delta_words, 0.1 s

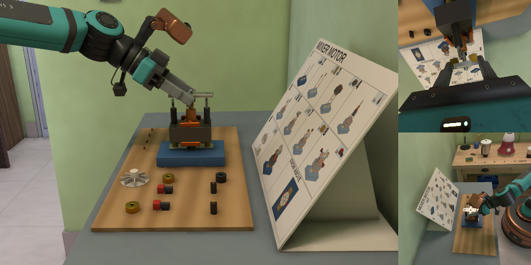R -30 219 843, 81 58 -3, 4 0 100, 58. Camera 379, -1 34 94, 100 3 0

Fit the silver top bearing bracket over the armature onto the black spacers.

R left 3 down 2 close 10
